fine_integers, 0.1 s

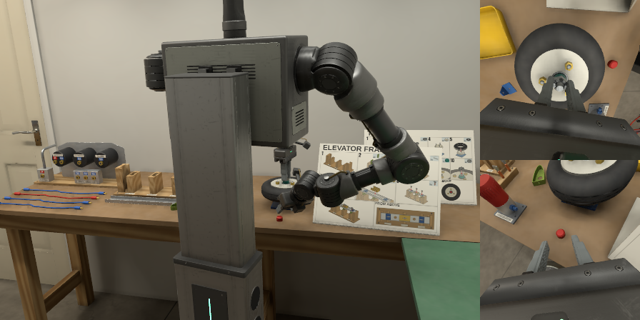R 331 -31 866, 51 56 -66, 74 -67 0, 44. L 522 35 922, 0 0 -100, -100 9 0, 25. Base. Camera -989 -514 1444, 86 43 -27, 43 -90 -5
33122,-3145,86557,-23695,-10450,-10734,4444,52156,3502,92204,-21243,23137,23,2451,0,0,0

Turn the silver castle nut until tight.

33105,-3169,86560,-23697,-10452,-10738,4444,52145,3625,92193,-14894,27652,23,2018,-2,1,2
